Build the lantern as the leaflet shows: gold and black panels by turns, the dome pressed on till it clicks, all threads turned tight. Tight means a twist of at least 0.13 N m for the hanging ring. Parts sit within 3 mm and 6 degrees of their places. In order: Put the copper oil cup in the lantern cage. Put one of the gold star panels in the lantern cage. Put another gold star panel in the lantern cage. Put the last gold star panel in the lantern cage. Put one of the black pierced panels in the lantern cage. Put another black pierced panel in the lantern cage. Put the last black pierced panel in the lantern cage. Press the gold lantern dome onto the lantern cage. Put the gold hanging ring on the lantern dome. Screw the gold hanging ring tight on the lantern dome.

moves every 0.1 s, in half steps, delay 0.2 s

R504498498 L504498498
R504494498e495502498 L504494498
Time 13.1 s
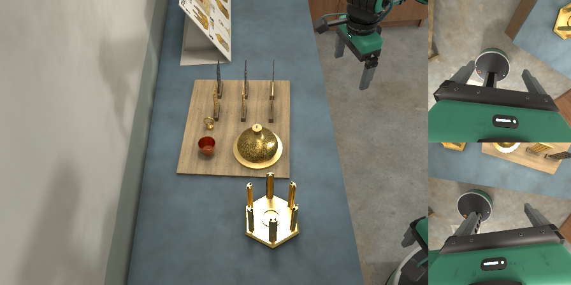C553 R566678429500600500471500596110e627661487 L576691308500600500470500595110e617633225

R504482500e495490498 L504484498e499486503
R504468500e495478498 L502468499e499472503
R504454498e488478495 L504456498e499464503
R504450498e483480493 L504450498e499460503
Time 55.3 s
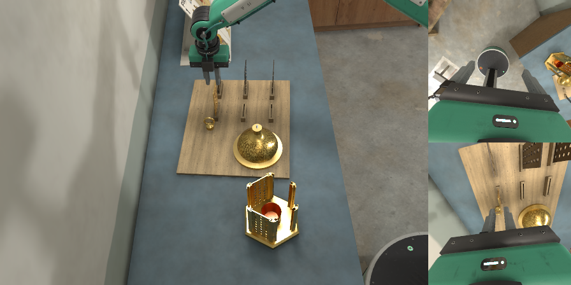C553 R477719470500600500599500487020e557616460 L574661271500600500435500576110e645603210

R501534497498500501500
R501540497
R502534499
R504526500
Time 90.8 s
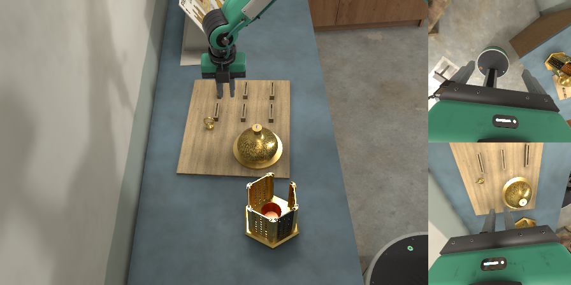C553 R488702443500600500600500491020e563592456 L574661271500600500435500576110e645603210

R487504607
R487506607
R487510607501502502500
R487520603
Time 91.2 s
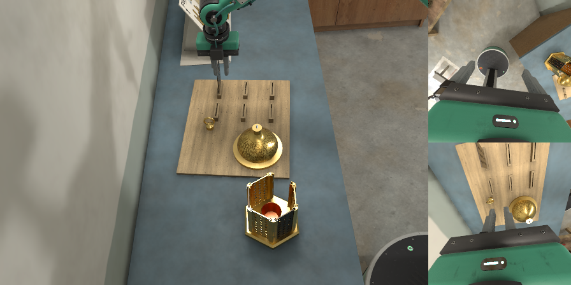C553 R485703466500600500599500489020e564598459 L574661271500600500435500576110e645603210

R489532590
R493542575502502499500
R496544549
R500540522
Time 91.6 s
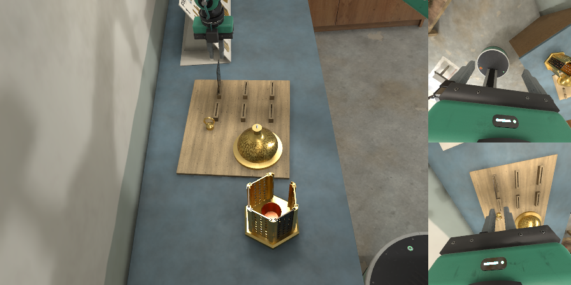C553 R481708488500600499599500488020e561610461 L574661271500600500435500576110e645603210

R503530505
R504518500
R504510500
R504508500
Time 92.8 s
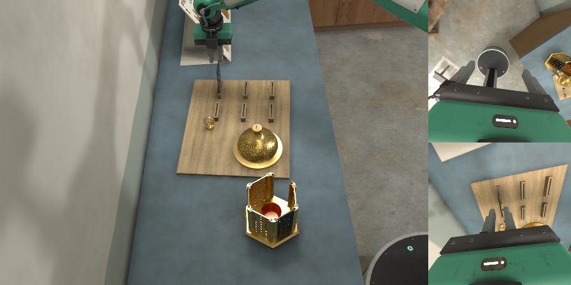C553 R480720495500600500599500487020e556623460 L574661271500600500435500576110e645603210

R502530499
R504524500
R505518497
hold
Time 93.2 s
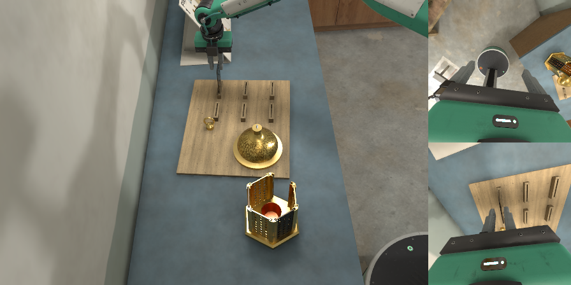C553 R480728494499600500599501487020e555628460 L574661271500600500435500576110e645603210

hold
R504496500500500500480
hold
hold
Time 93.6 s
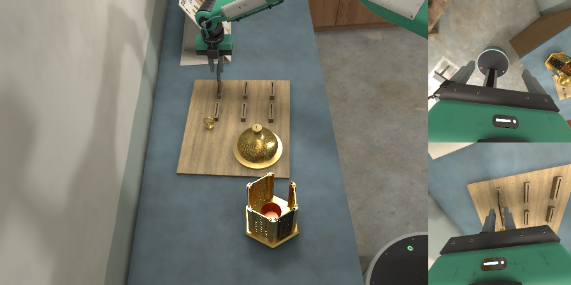C553 R480729494499600500599501487020e555629460 L574661271500600500435500576110e645603210

hold
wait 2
R503478501
R504454498
R505430493500494500500
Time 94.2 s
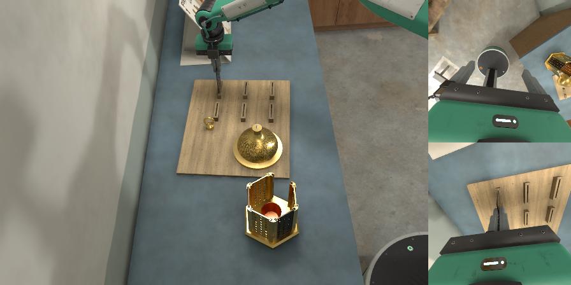C553 R480728494500600500599500487002e555628460 L574661271500600500435500576110e645603210

R510418484501486502500
R516410465500482500500
R524416445498478501500
R530430427498476501500
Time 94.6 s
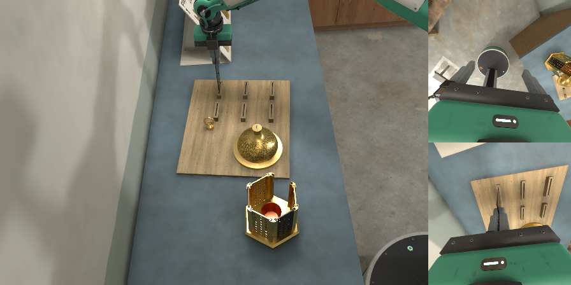C553 R480717493499600501600501492002e558618461 L574661271500600500435500576110e645603210

R534444416500476500500
R536456408499474498500
R537464405499472498500
R537474405499472498500
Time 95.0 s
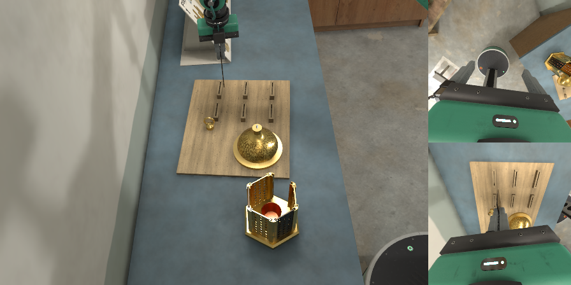C553 R486702478499600501600501509002e565599461 L574661271500600500435500576110e645603210

R538478402500472500500
R539482400498472501500
R540484402497472499500
R538486402499470498500
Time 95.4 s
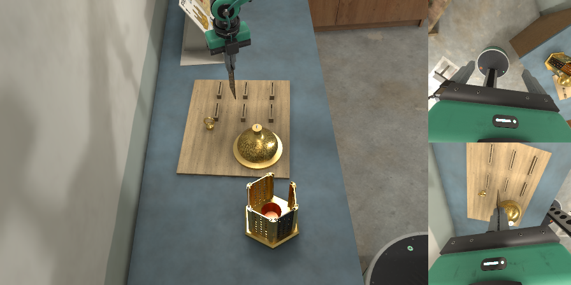C553 R493697458499600501596500529002e570588459 L574661271500600500435500576110e645603210

R538488402500470500500
R538486402500472500500
R540486402499472498500
R540486402499472498500
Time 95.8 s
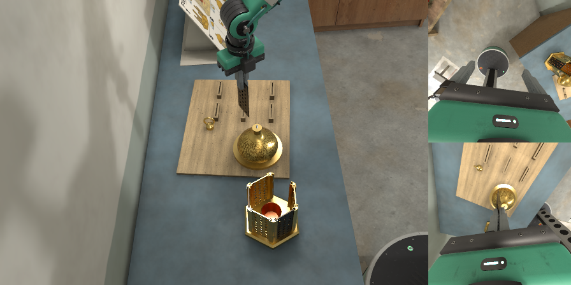C553 R500694437499600501587500549002e572582456 L574661271500600500435500576110e645603210

R539486404498472501500
R538486402498474501500
R538486402500474500500e477496480
R540486402500474500500e470500477
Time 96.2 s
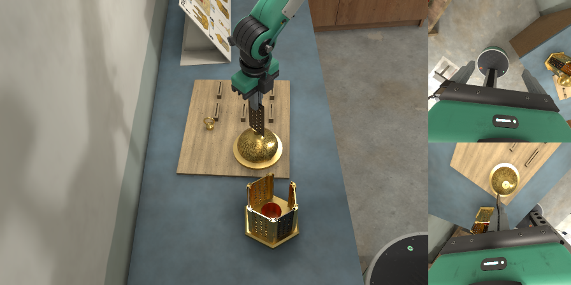C553 R508692416500600501575500566002e571579453 L574661271500600500435500576110e645603210

R538486402500476500500e470506479
R536490410497480499500e469512482
R531494424497484499500
R524498445500488500500
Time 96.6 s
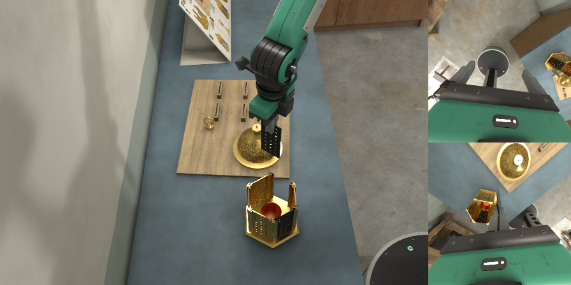C553 R516689393499600502560499580002e564578448 L574661271500600500435500576110e645603211

R518504464500492500500
R509510482
R506514495
R503512501
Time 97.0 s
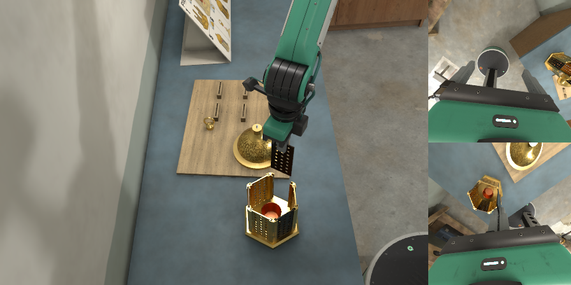C553 R520690383500600502554499584002e561580446 L574661271500600500435500576110e644603211

R503506501
hold
R504500500
hold
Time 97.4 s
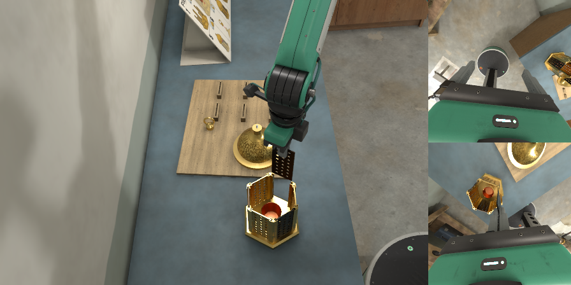C553 R520693382500600501553499584002e559582445 L574661271500600500435500576110e644603211

hold
hold
R503498501
R504504503
R505508502
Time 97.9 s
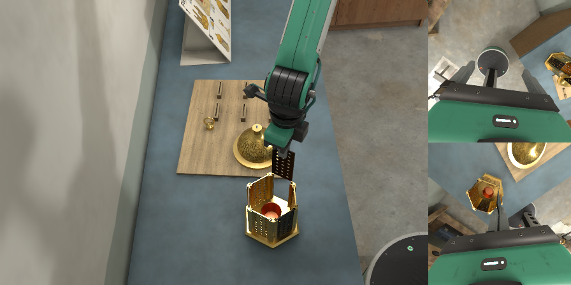C553 R520693382500600501553499584002e558582445 L574661271500600500435500576110e645603211

R505508502
R503506501
R503506501498500501500
R504508500
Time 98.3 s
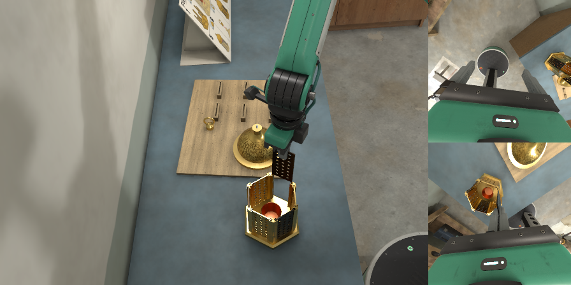C553 R520695382500600501553499585002e558583445 L574661271500600500435500576110e645603211

R504508500
R504506500
hold
hold
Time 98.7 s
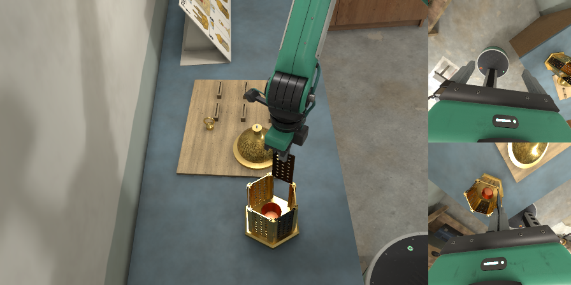C553 R521698382499600500554500584002e557585446 L574661271500600500435500576110e645603211

R503500501
R503518501
R504542500e473528491
R503566501
R503580501
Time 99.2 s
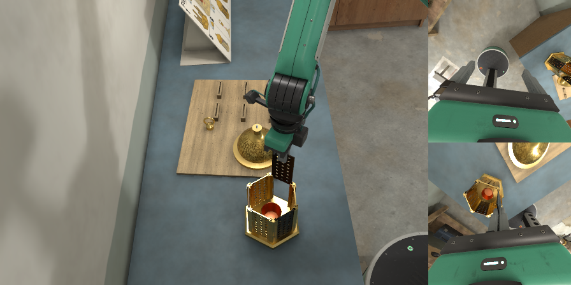C553 R521700382499600500553500585002e556586446 L574661271500600500435500576110e645603211

R503582501500500500500
R504574500e469572500
R504556500
R504538500
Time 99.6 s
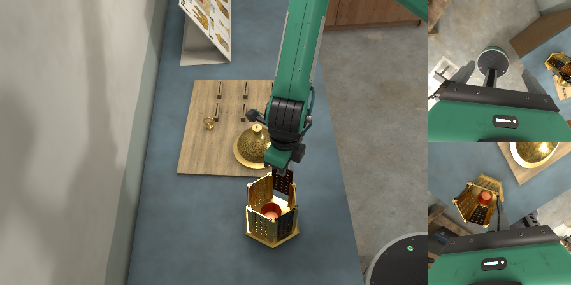C553 R520718382500600501553499585002e547602445 L574661271500600500435500576110e645603211

R504524500
R504518503500500500518
hold
R503500501
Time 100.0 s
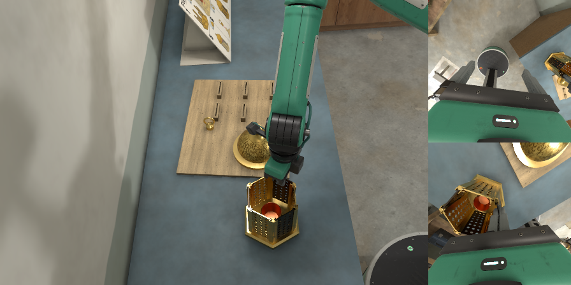C553 R521727382500600501553500585002e545609446 L574661271500600500435500576110e645603211

hold
hold
hold
R504472500
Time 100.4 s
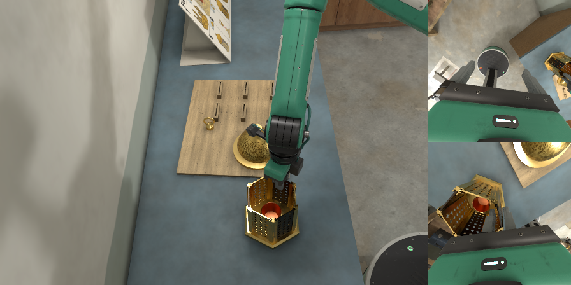C553 R520728382500600501553499585020e545609446 L574661271500600500435500576110e645603211

R503446501
R502430508
R497430521500500500528
R490442547
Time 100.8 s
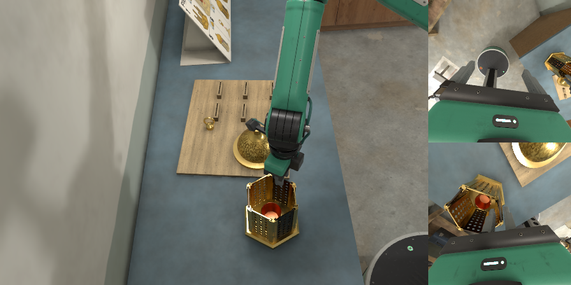C553 R520721383500600501553500585020e546604445 L574661271500600500435500576110e645603211

R483462573
R477484592
R474500600
R472512604
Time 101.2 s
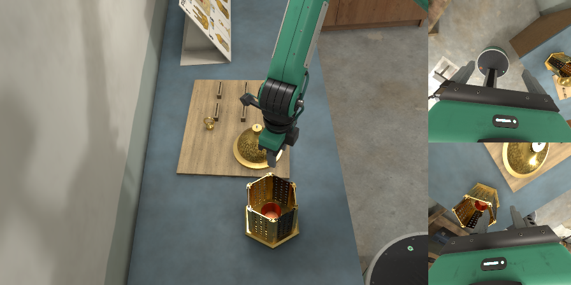C553 R517710394500600500553500585048e555590447 L574661271500600500435500576110e645603211

R472518604
R476524599
R480524589
R486522565
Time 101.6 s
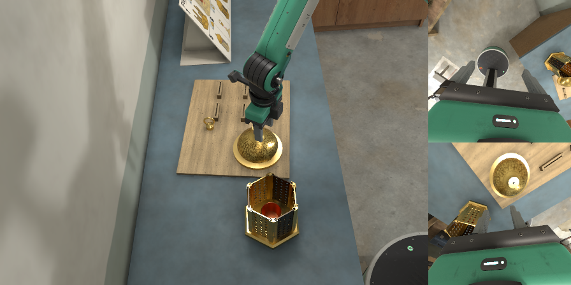C553 R510714419500600500553500585048e561589453 L574661271500600500435500576110e645603211

R491520540
R498518519
R503514505
R502510499501500502500
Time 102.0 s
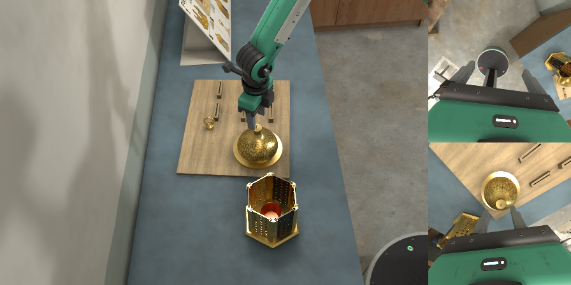C553 R508719429500600500553500585048e562592455 L574661271500600500435500576110e645603210

R502506499
R503502501
R504500500
hold
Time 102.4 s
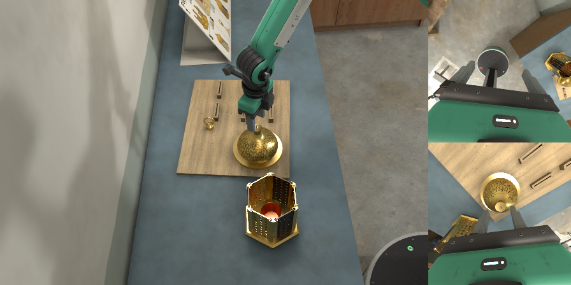C553 R507721429499600500553500585048e561594455 L574661271500600500435500576110e645603210

hold
R502498499
hold
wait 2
R505516502
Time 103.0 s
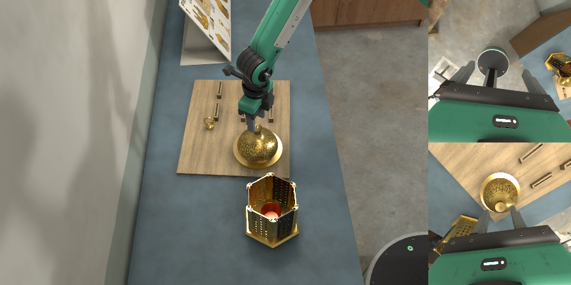C553 R507722429499600500553500585048e560594455 L574661271500600500435500576110e645603210

R505534502
R504540500
R503534501
R503524501
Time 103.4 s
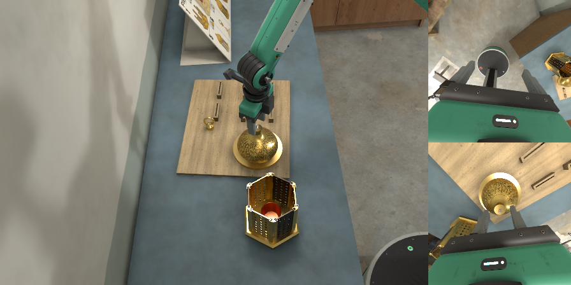C553 R508728429500600500553500585048e558599455 L574661271500600500435500576110e645603211

R504518500
hold
hold
hold
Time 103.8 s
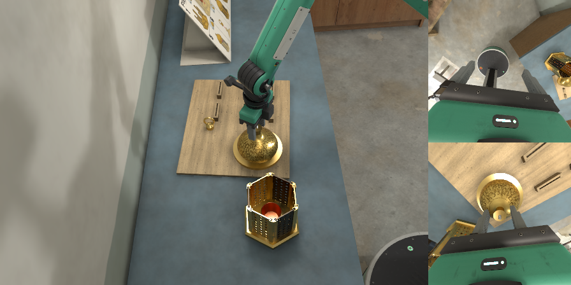C553 R508732429500600500553500585048e557602456 L574661271500600500435500576110e645603210

R503498501500500500460
R503498501500500500460
R502498499500500500462
hold
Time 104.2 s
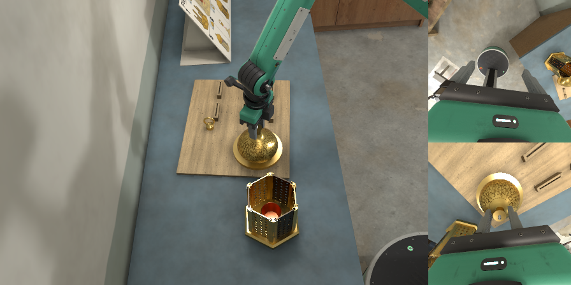C553 R508732430500600500553500585028e557602456 L574661271500600500435500576110e645603210

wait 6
R502498499
hold
hold
R502476499
R502450499
R502424495
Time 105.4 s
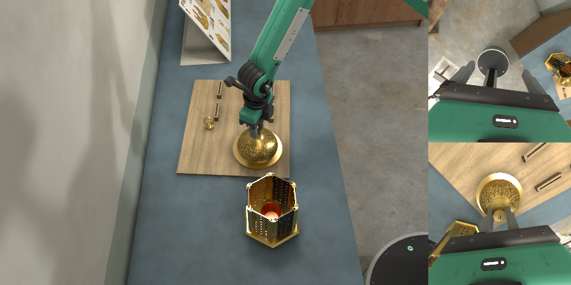C553 R508732429500600500553500585027e557602456 L574661271500600500435500576110e645603210

R505406488e523436488
R506394477
R505392466
R506402450
